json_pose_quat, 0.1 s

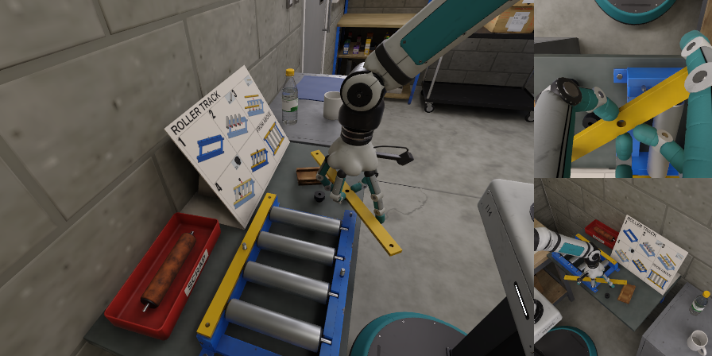R 430 -65 93, 0 -1 -100, 80 60 0, 24, tips 0 -21 132, 90 -29 145, 10 16 132, -10 16 132, -100 -33 140. Base. Camera 425 426 527, 29 -72 -63, -94 -34 -5
{"arm": {"position": [0.430, -0.065, 0.093], "rotation": [0.003, 0.448, 0.894, -0.003], "gripper": 0.024, "thumb": [0.000, -0.021, 0.132], "index": [0.090, -0.029, 0.145], "middle": [0.010, 0.016, 0.132], "ring": [-0.010, 0.016, 0.132], "little": [-0.100, -0.033, 0.140]}, "base": [0.000, 0.000, 0.000]}

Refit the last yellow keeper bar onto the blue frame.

{"arm": {"position": [0.424, -0.011, 0.093], "rotation": [-0.002, 0.531, 0.847, -0.002], "gripper": 0.009, "thumb": [0.000, -0.012, 0.126], "index": [0.089, -0.029, 0.145], "middle": [0.010, 0.006, 0.127], "ring": [-0.010, 0.007, 0.127], "little": [-0.101, -0.032, 0.139]}}
